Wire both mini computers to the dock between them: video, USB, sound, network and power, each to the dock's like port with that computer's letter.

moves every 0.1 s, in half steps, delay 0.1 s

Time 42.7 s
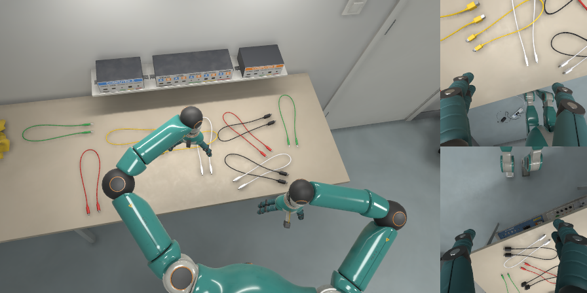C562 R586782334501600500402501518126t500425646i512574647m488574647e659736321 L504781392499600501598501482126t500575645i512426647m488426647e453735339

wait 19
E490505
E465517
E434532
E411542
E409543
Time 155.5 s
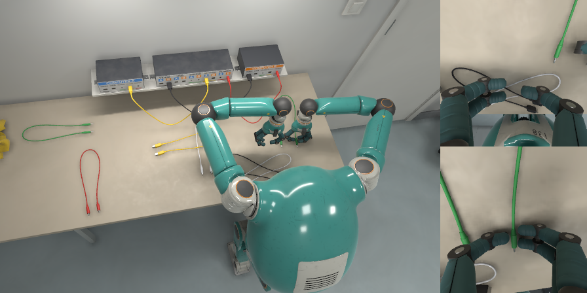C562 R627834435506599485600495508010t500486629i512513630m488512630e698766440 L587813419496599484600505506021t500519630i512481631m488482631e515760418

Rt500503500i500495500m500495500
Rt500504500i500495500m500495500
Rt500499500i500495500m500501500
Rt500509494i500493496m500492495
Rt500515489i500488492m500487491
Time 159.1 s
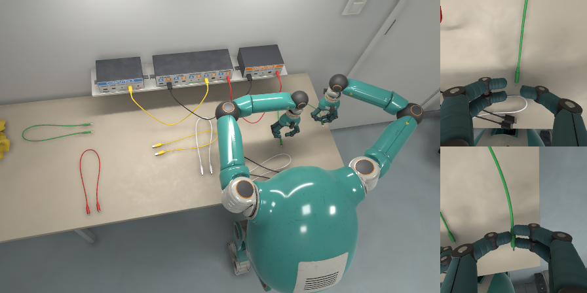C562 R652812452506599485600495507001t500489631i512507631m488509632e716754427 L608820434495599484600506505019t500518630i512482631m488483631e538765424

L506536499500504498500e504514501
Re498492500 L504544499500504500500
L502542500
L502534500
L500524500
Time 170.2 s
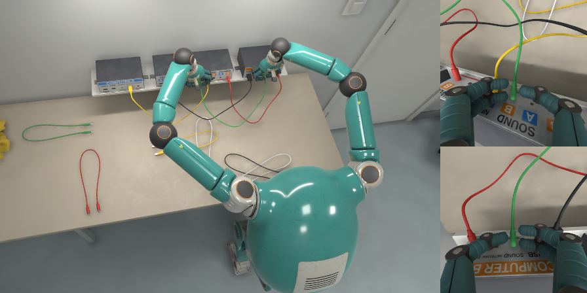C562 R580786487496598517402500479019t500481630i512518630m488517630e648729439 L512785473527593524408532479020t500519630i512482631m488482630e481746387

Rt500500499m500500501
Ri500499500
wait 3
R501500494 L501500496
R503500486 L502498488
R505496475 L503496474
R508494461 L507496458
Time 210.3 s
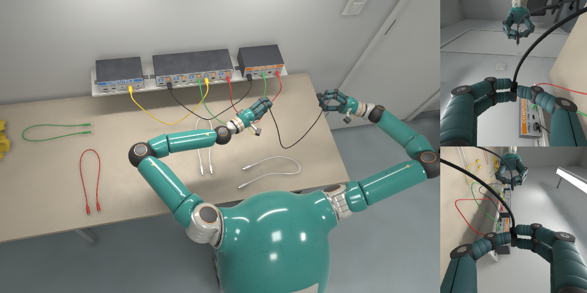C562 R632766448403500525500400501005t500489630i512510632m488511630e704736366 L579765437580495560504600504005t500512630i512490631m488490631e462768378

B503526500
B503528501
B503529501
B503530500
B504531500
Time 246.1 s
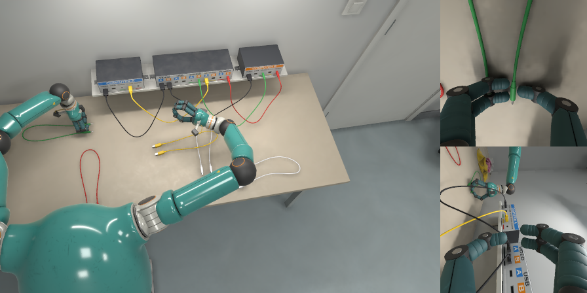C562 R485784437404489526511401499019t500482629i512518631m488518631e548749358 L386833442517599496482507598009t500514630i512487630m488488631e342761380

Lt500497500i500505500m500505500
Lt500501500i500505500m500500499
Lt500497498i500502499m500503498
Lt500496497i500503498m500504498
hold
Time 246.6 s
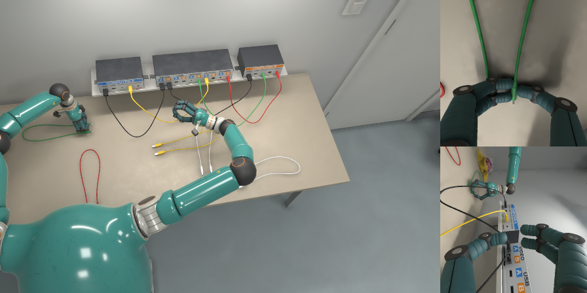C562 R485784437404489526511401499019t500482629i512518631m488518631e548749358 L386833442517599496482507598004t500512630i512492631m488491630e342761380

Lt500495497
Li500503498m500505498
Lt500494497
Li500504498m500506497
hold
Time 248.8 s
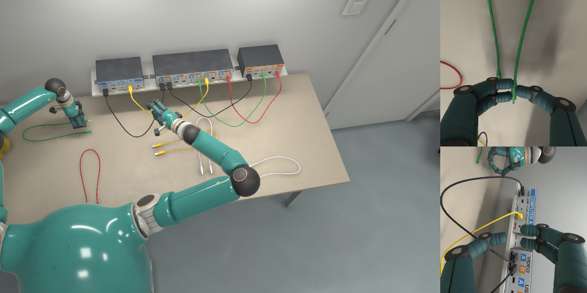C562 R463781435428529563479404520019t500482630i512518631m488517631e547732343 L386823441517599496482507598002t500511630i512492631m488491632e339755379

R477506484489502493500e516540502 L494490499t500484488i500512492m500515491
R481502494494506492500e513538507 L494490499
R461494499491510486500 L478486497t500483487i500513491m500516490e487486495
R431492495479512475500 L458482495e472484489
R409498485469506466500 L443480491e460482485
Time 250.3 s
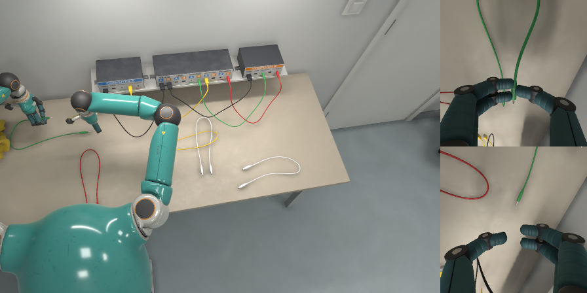C562 R400806429493598520445480581019t500482630i512518631m488517631e483747406 L350810435517599496482507598002t500511631i512493631m488491632e316747367

R438562519486556480500 L494500499
R453548516491544486500e398522487 Lt500477481i500518487m500521486
R469532511496530491500e425512487
R484516509499516496500 Lt500476480i500519487m500522485
hold
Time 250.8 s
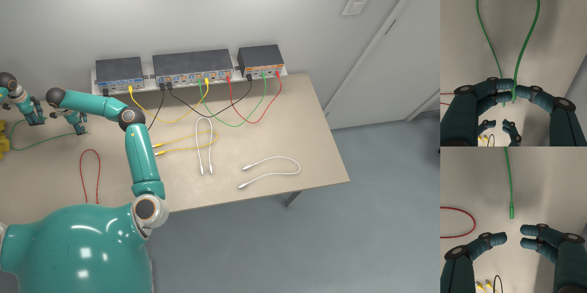C562 R388819432514599508480495598019t500482630i512518631m488517631e452754404 L349810434517599496482507598002t500511631i512492631m488491632e315747366

R500502500 Lt500476479i500520486m500523484
R500500500500500500500 Lt500475478i500521485
hold
Lt500474477i500521484m500524483
hold
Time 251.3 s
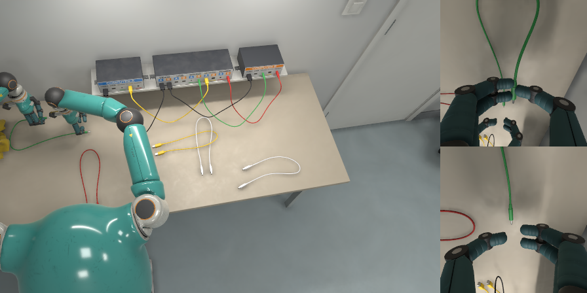C562 R388819433514599508482495598019t500482630i512518631m488517631e451754404 L349810434517599496482507598002t500511631i512493631m488491632e315747366

R496506499
R490516498
R482528496500502500500
R479538495
R483542494500502500500
R491542496
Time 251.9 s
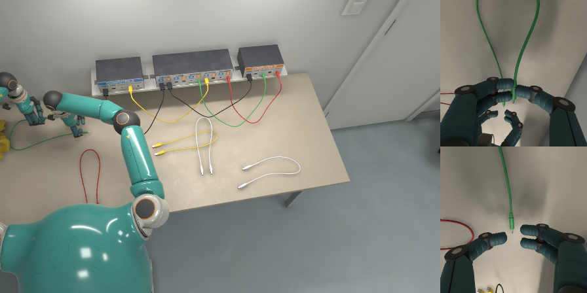C562 R384826432514599507482495598019t500482630i512518631m488517631e446759403 L349810434517599496482507598002t500510631i512493631m488491632e315747366

R494536499
R498530500
R500520500
R500514502
hold
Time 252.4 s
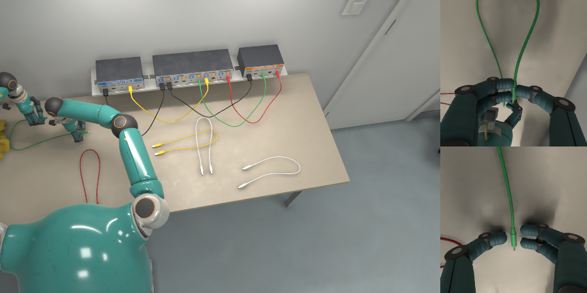C562 R383834431514599507483495598019t500482630i512518631m488517631e445763403 L349810434517599496482507598002t500510631i512493631m488491632e315747366

hold
Rt500501500i500499501m500498500
R500498500t500504500i500496501m500495500
Rm500495500
Rt500504500i500495500m500495500
Rt500504500i500495500m500495500
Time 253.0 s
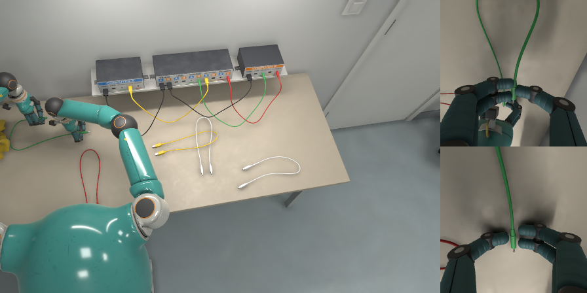C562 R383834431514599507483495598010t500486629i512513631m488513631e445763403 L349810434517599496482507598002t500510631i512493631m488491632e315747366

Ri500495500m500495500
Rt500504500i500495500m500495500
Rt500504500i500495500m500495500
Rt500500499i500499499m500499499
Rt500504497i500496498m500495497
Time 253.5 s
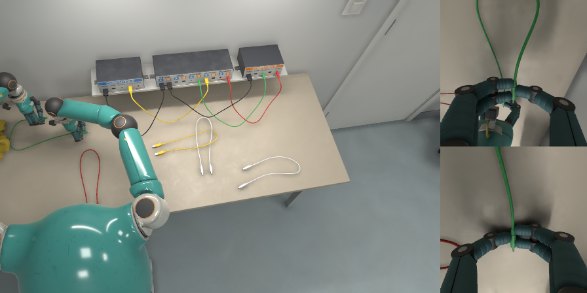C562 R383834431514599508483495598003t500488630i512508631m488509632e445763403 L349810434517599496482507598002t500510631i512493631m488491632e315747366

Rt500505496i500495497
Rt500506497m500494497
hold
Rt500507496i500495497
Rm500493496
hold
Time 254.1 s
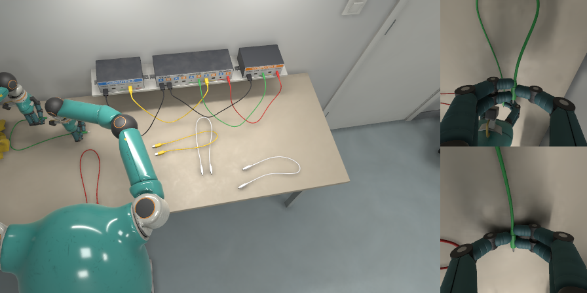C562 R383834431514599507483495598002t500488630i512507630m488509631e445763403 L349810434517599496482507598002t500510631i512493631m488491632e315747366

Rt500508495i500494497m500492496
hold
Rt500509494i500493496m500491495
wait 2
R500494498t500511493i500492495m500490494 L500494498502496498500
R502482498 L501486496505490495500
R502460500502502500500 L504476493508484492500
R504440499506506501500t500512492i500491495m500489494 L504470491513478489500
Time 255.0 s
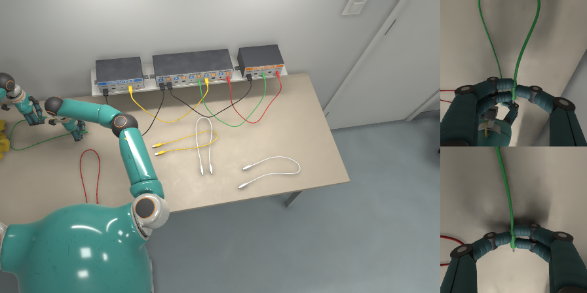C562 R383830431514599508484494598002t500488630i512507630m488509631e446761403 L349807434520598501475504597002t500510631i512493631m488491632e312745363

R512424494511516505500 L504466491514474485500
R523418491519528508500t500513491i500490494m500488493 L504466491512472484500
R531422491524540512500 L508466492511470486500
R535426490527550516500 L510468492511470486500
R531436491526554520500t500515490i500489493m500487492 L510472492509470486500
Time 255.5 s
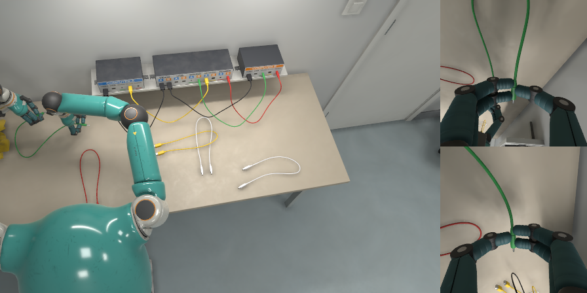C562 R388811430510597521509478597002t500488630i512507631m488508631e455749404 L351799432529594518453498588002t500510631i512493631m488491632e304742354

R526442494524556522500 L512476491507470485500
R523454497517556522500 L519480490506470485500
R523460499515558524500t500516489i500488492m500485491e530470495 L523484491506468485500
R527468500515560524500 L527486490503468486500
R531476501513560524500t500517488i500487492 L529486488501468488500e499478485
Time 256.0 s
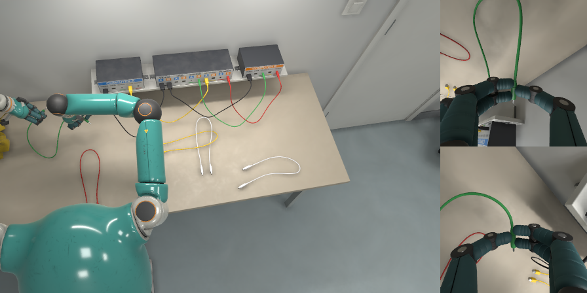C562 R395797429505593536562469572002t500489630i512507631m488509632e467738404 L356793430534588534429501570002t500510631i512493631m488491632e298739346

R533484501511560525500 L529488490497468487500
R534488502511560525500t500518487i500486491m500484490 L528488492495468487500
R532490503511560525500 L530488493494468488500
R532490503511558525500t500519486i500485490m500483489 L533488491492468490500
R530492503509558525500 L531488491490468491500
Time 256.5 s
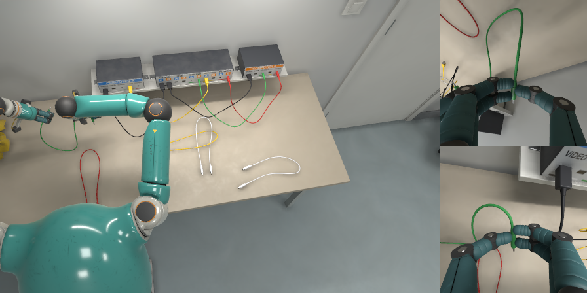C562 R404793430505590543596483524002t500489630i512507631m488509632e476736403 L364789427533585541412512546002t500510631i512493631m488491632e299734344

R530492505509560525500t500519485i500484489m500482488 L531486491488468491500
R528490504507560524500 L533486491485468493500
R528490504507560524500t500520484m500481488e522490495 L533488491485470493500
R528490504509558525500 L533486491483470492500
R526490504509558525500t500521483i500483488m500480487 L533486491481470494500
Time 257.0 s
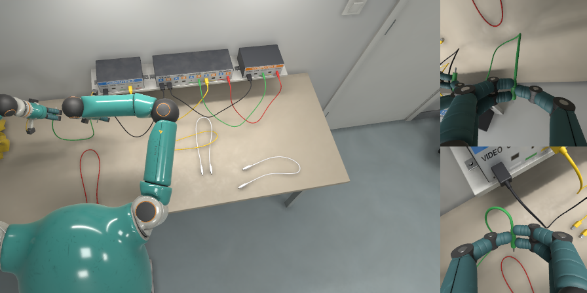C562 R412790431509588546595507468002t500489630i512507631m488509632e482735402 L373786425527588540404523516002t500510631i512493631m488491632e304729347

R526492504506560526500 L535484490481472494500
R528492504506560526500 L536482488481474492500
R528490504509560525500t500522482i500482487m500479486 L536480486480476489500
R528490504509560525500 L536480486480478489500
R525492506507560524500t500523481i500481487m500479485 L529484488483486492500
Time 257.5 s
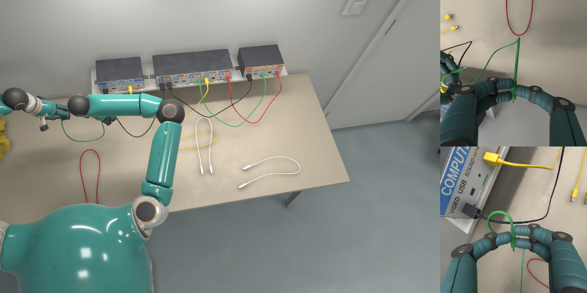C562 R421787433515588546554532422002t500489630i512507631m488509632e488734402 L383781421526592528406531484002t500510631i512493631m488491632e313723353

R528492504507560524500 L520490492489492493500
R530492505507560522500t500524479i500480485m500478484e515496495 L509496496
R530490505507560522500e516492493
R532490505507560522500e518494494
R534492504505560522500t500525478i500479484m500477483
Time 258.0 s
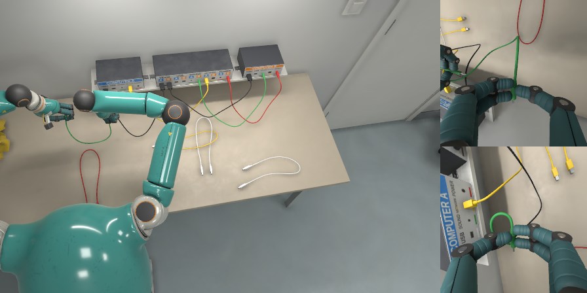C562 R429785434520589542496543410002t500489631i512507631m488509632e492734400 L386779419527593525408533479002t500510631i512493631m488491632e315723354

R536494504505562522500 L500500500
R536494502506562520500
R540492503506562520500
R545492502506562518500
R549494503507562516500
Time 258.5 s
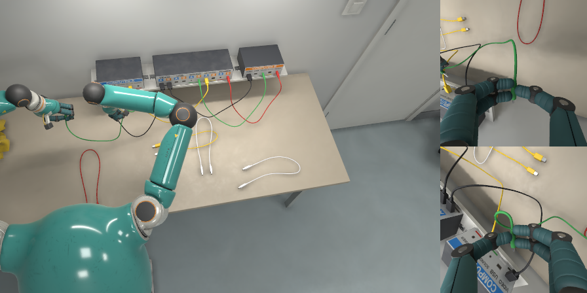C562 R439783435525591534444542428001t500489631i512507631m488509632e497734399 L386779419527593525408533479002t500510631i512493631m488491632e315723354

R549494501505562515500e531486482
R553496500503560515500e536478476
R551494499503554513500e534486479
R541496499502542509500
R527498500501528506500
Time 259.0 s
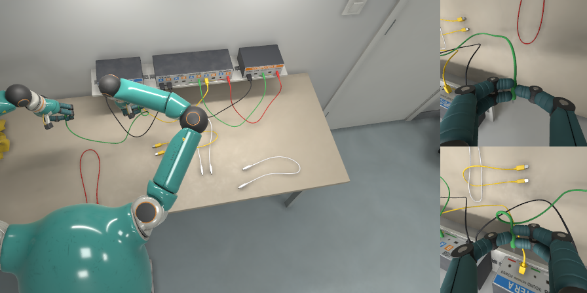C562 R454782435528593522410534474001t500489631i512507631m488509632e507732394 L386779419527593525408533479002t500510631i512493631m488491632e315723354

R512500501
R502500500500504500500
hold
R500500500
hold
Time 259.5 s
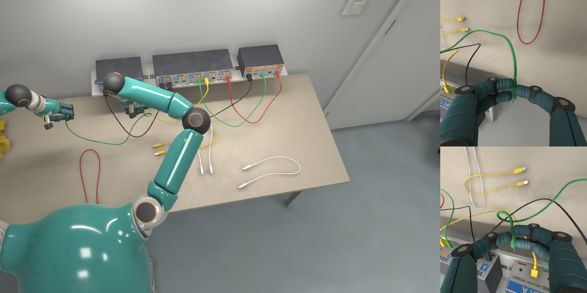C562 R455782435528594521408532479001t500489631i512507631m488509632e508732394 L386779419527593525408533479002t500510631i512493631m488491632e315723354

hold
B500497500
B499492500
B499487499
B498482499
B497477499
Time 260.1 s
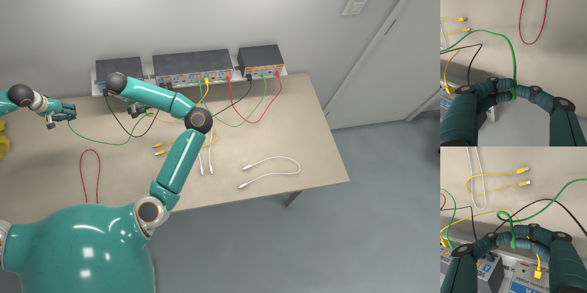C562 R458782435528594521408533479001t500489631i512507631m488509632e511732394 L389779420527593525408533479002t500510631i512493631m488491632e318723355

B497473499
B497470499
B496467498
B496465498
B496464498
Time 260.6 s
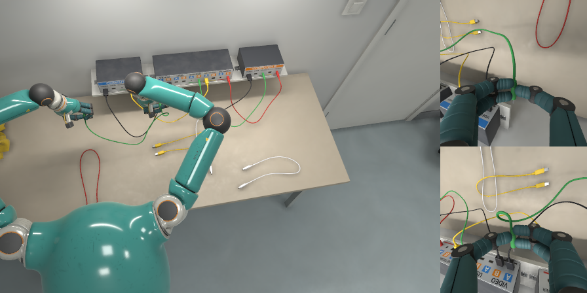C562 R476782437529594520408533480001t500489631i512507631m488509632e531732395 L407779422528593525408533480002t500510631i512493631m488491632e337723357

B496464499
B496465499
B496467498
B496469498
B497472499
